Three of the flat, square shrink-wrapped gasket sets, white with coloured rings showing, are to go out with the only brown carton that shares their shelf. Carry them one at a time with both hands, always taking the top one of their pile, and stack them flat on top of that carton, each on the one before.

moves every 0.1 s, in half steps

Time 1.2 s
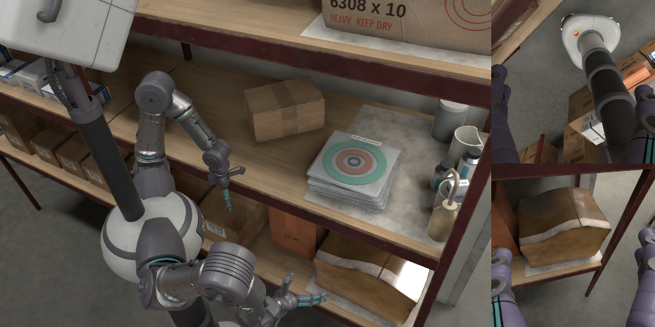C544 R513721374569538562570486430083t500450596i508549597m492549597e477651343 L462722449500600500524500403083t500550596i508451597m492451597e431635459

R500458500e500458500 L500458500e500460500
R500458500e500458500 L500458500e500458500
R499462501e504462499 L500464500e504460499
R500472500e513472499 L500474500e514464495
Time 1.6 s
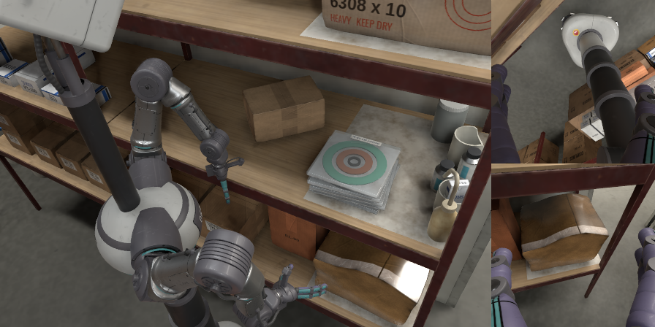C544 R513713374569538562570486430083t500450596i508549597m492549597e478642343 L462714449500600500524500403083t500550596i508451597m492451597e432626459

Re510486499 L499486499e511478497
hold
hold
L499498501
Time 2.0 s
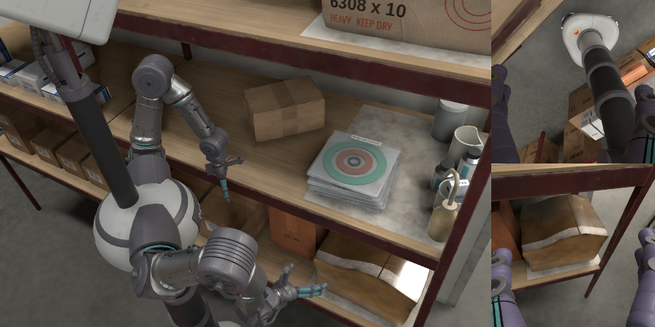C544 R513712374569538562570486430083t500450596i508549597m492549597e479640343 L462713449499600500524500403083t500550596i508451597m492451597e433623459

hold
R500498500
Re490502473
Re479512439
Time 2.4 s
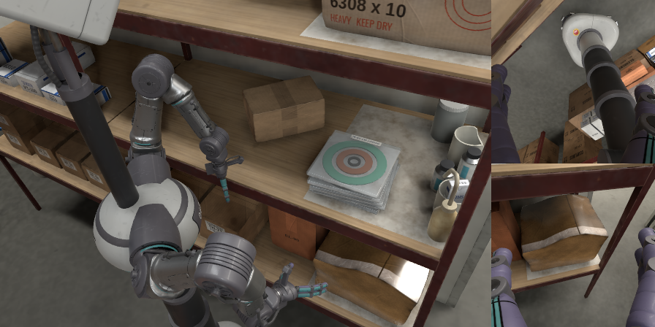C544 R513712374569539561570486430083t500450596i508549597m492549597e478641341 L462713449500600500524500403083t500550596i508451597m492451597e433623459

Re473520423
Re470528426
Re470532432
Re471538436
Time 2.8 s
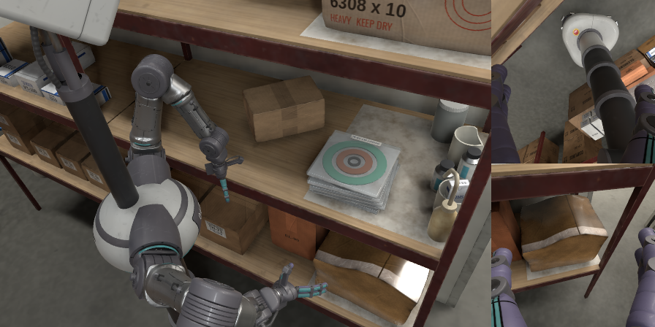C544 R513712374569538561570486430083t500450596i508549597m492549597e472646325 L462713449500600500524500403083t500550596i508451597m492451597e433623459

Re471540442
Re471542450
Re474544456
R500498503e478540463 L501498501
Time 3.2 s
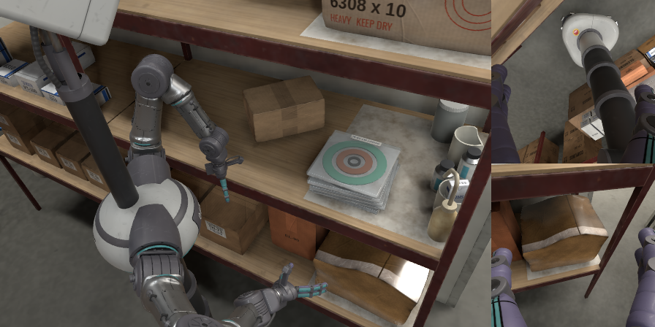C544 R513712374569538562570486430083t500450596i508549597m492549597e466656313 L462713449500600500524500403083t500550596i508451597m492451597e433623459

R507492513501498501500e496522487 L513494507499500496500
R517488526503496503500 L528486514499498490500
R531480540504492504500 L548476523499496482500
R540472553507488504500 L566468530496496476500
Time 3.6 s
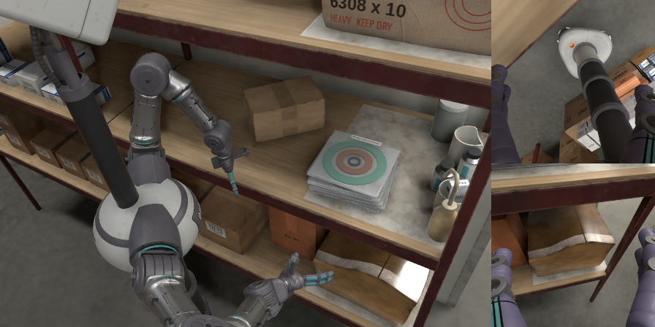C544 R518708381565538566574489433083t500450596i508549597m492549597e468658314 L470709453510600499526496403083t500550596i508451597m492451597e432623461

R546466564510488507500 L577462536495494472500
R552464570511486509500 L584460541496494470500
R554462573510486507500 L586460542498494469500
R556462571510486507500 L586462539496494467500
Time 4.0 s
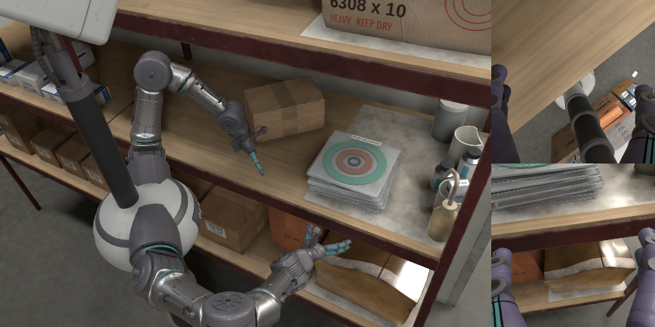C544 R528702394557537573580497440083t500450596i508549597m492549597e478657323 L487701461529596497528488405083t500550596i508451597m492451597e431625467

R556462569510486507500 L586462539496494467500
R556464569510486507500 L587462541496494467500e518520533
R559464569510486507500 L587462541495494469500
R560464567511486506500 L587462541495494469500
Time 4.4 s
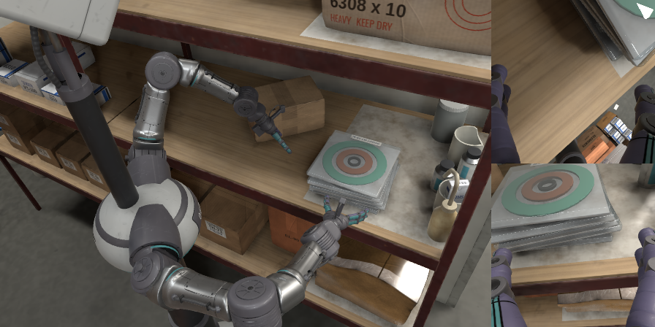C544 R542693412545534583586508450083t500450596i508549597m492549597e488663333 L509692470554584495528477407083t500550596i508451597m492451597e436629474

R560464567511486506500 L589464539496494467500
R560464564510486507500 L587466538498494469500
R559466560510488507500 L580468536496494470500
R553470554508490506500 L572470533496494473500
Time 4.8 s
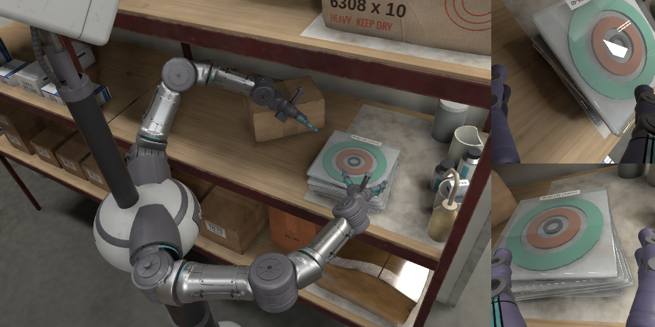C544 R555686426534530589590516460083t500450596i508549597m492549597e496673350 L527685479572570496526468409083t500550596i508451597m492451597e443635478

R541478541507492504500 L556478526497496480500
R527486524506494503500 L538484516497498486500
R514492509 L518492507
hold
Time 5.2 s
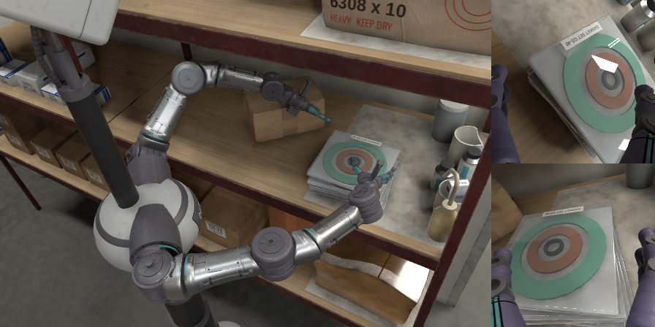C544 R559684431530528591591519464083t500450596i508549597m492549597e497675367 L535682482577563496524465410083t500550596i508451597m492451597e448640480

L499498499
R501498499
hold
hold
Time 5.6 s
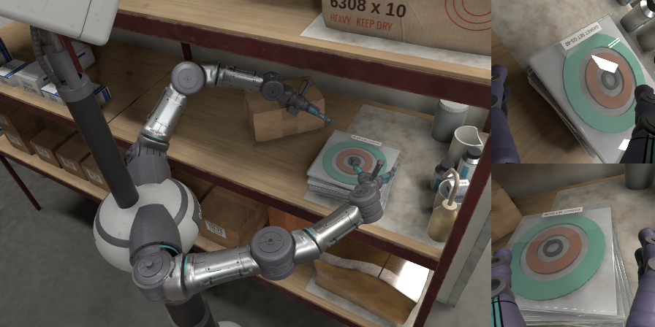C544 R559684431530528591591519464083t500450596i508549597m492549597e497675367 L535682482577563496524465410083t500550596i508451597m492451597e448640480

R499514501 L499510499
R497532503499500499500 L500522500499498499500
R496550504 L501526501
R496564504 L500524500499498501500
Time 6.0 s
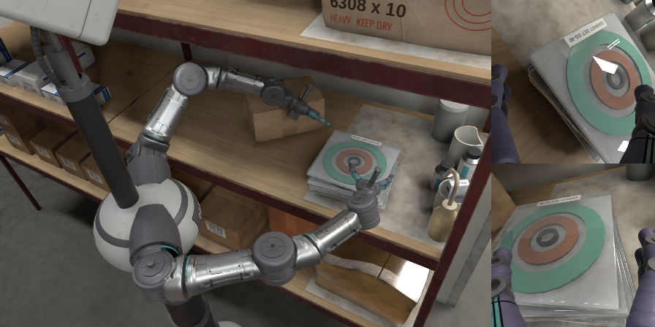C544 R559690432530528591592518464083t500450596i508549597m492549597e497678366 L535686482578563496525464410083t500550596i508451597m492451597e449641480

R496564504 L500516500499498501500
R494554503 L500508500
R490530507
R484508510500502500500
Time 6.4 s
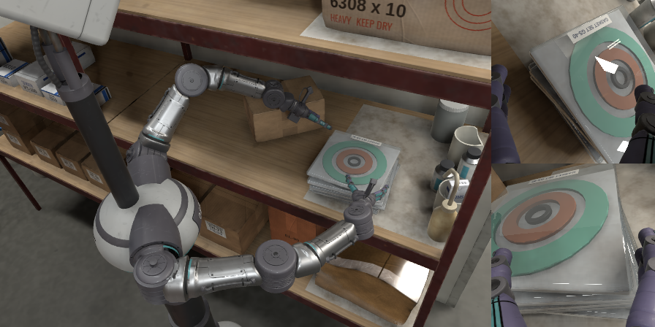C544 R558701433530528591591518464083t500450596i508549597m492549597e497684366 L535688482577563496526463411083t500550596i508451597m492451597e449642480

R474498511499510499500
R463498514499518499500
R459500515500520500500
R457500516501520501500
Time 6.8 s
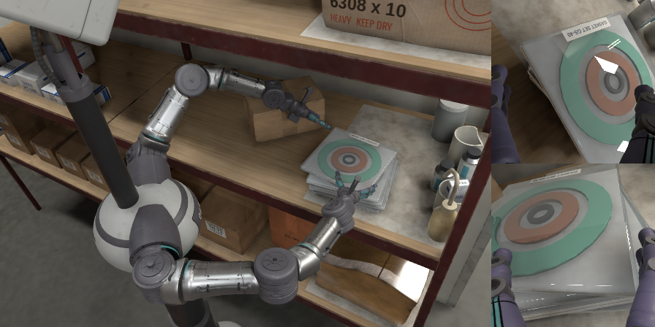C544 R550701436542528586586517452083t500450596i508549597m492550597e497679358 L535688482577563497526464411083t500550596i508451597m492451597e449642480

R457500519501522501500
R459500521500524500500
R462500521500526500500e487428541
R464500521500526500500
